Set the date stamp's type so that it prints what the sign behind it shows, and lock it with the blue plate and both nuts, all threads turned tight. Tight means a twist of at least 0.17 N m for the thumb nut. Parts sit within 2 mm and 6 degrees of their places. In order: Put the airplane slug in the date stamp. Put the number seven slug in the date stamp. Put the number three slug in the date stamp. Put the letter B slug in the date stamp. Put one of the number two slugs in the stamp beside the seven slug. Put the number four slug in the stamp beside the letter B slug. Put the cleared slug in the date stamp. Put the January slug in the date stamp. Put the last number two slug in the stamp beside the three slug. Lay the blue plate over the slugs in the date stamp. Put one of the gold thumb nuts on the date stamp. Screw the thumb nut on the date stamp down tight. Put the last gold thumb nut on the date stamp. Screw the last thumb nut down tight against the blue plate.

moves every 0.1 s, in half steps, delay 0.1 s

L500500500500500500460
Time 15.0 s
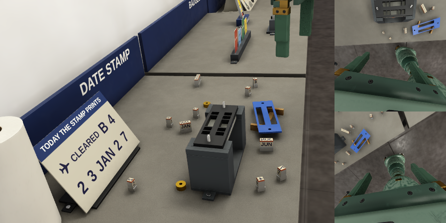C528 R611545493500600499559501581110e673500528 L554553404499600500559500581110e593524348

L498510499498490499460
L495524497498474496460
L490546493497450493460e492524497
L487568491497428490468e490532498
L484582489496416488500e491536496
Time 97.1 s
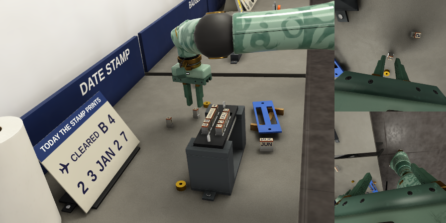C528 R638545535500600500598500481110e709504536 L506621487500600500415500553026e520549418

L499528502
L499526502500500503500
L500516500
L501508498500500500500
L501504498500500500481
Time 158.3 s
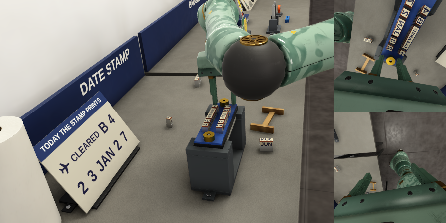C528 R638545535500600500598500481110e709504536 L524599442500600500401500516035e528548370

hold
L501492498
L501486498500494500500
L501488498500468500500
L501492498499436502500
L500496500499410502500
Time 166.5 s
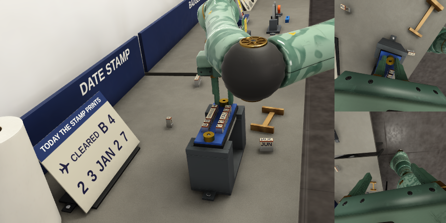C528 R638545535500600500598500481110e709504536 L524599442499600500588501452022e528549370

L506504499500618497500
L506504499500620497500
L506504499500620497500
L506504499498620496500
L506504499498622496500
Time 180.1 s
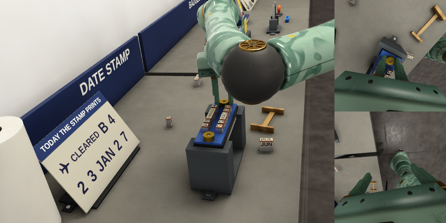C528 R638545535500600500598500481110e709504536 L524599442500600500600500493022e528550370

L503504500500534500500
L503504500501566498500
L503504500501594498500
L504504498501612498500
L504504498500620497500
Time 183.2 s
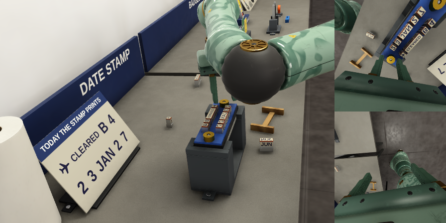C528 R638545535500600500598500481110e709504536 L524597442500600500403500477035e528550370

L501500498502394501500
L501500498500392503500
L502500501499394502500
L500500500500394500500
L500500500500394500500
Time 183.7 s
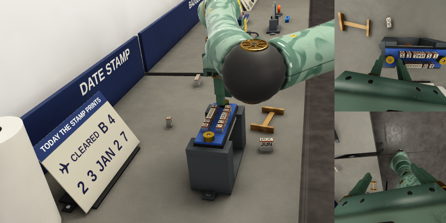C528 R638545535500600500598500481110e709504536 L524597442500600500476500403035e528550370

L501500498500394500500
L503500500500394500500
L502502501500402500500
L502508501500416500500
L500512500499442502500
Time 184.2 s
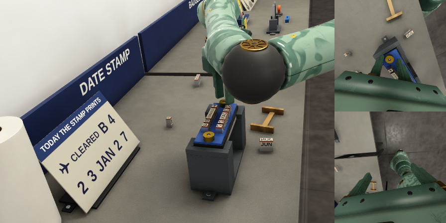C528 R638545535500600500598500481110e709504536 L524597442500600500557500418035e528550370

L500514497499474502500
L501512498500494500478
hold
hold
hold
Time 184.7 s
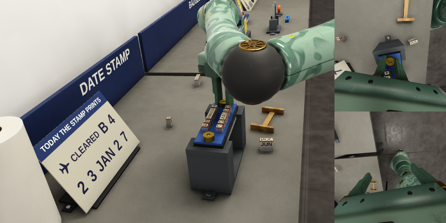C528 R638545535500600500598500481110e709504536 L524600442500600500572500430023e528550370

L504502498500518500500
L504502498501550498500
L504502498501580498500
L504502498501604498500
L504502498500616497500
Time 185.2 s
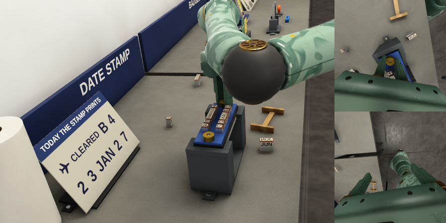C528 R638545535500600500598500481110e709504536 L524600442499600500536500407023e528550370

L504502498500620497500
L504502498500620497500
L504502498500622497500
L504502498500612497500
L503502500500598497500
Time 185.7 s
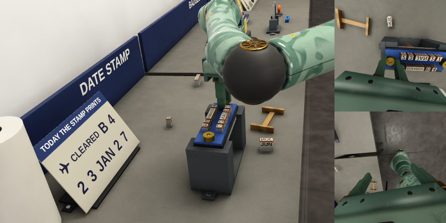C528 R638545535500600500598500481110e709504536 L524600442499600500427500432023e528550369

L503502500498582499500
L503502500498570499500
L504502498500550497500
L503502500500528497500
hold
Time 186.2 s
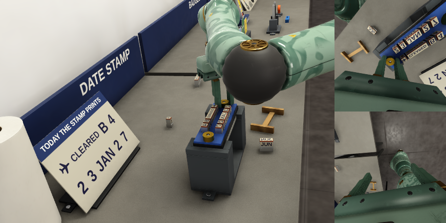C528 R638545535500600500598500481110e709504536 L524600441500600500404500473023e528550369

L504502501
L504502501500506500500
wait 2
L504502501500506500510
L504502501500506500503
L504496501
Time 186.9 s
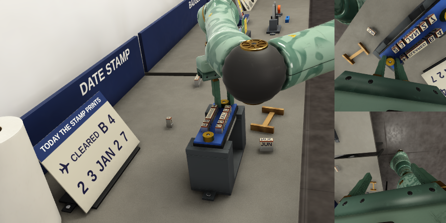C528 R638545535500600500598500481110e709504536 L524600442500600500403500476026e528550369

L502486501
L502472501
L500462497
L494448491500500500540
L484430481500500500540
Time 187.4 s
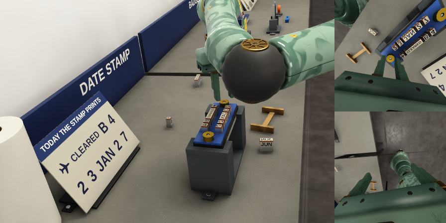C528 R638545535500600500598500481110e709504536 L523590440500600500403500477059e528549369

L475418470500500500540
L468414463500500500540
L471428465498500499526
L482456477
L489476488
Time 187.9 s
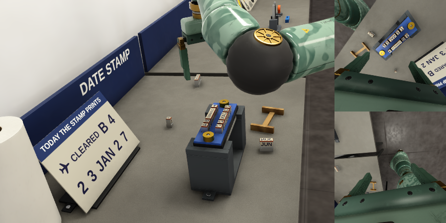C528 R638545535500600500598500481110e709504536 L517573433500600500403500477110e530545367

L492482490
L492482487
Re500500500 L492480487e507478490
L492480490e509468491
L491478491e509466491
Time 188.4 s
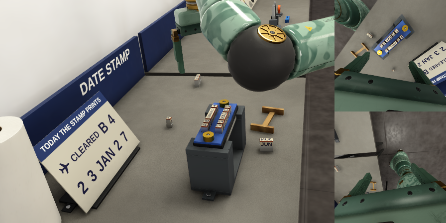C528 R638545535500600500598500481110e709504536 L514568430500600500403500477110e531542366

L490474490e510464492
L488472486e514464488
L492480490e510472492
hold
hold
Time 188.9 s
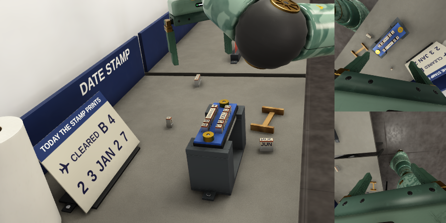C528 R638545535500600500598500481110e709504536 L512563428500600500403500477110e533534364

L500500500
hold
hold
hold
hold
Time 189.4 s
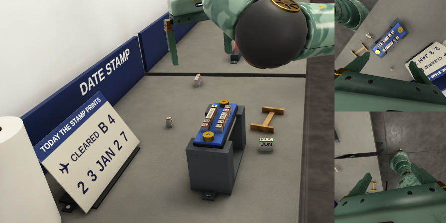C528 R638545535500600500598500481110e709504536 L512563428500600500403500477110e533534364

hold
hold
hold
hold
hold
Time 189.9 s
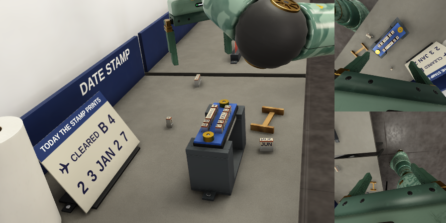C528 R638545535500600500598500481110e709504536 L512563428500600500403500477110e533534364

done
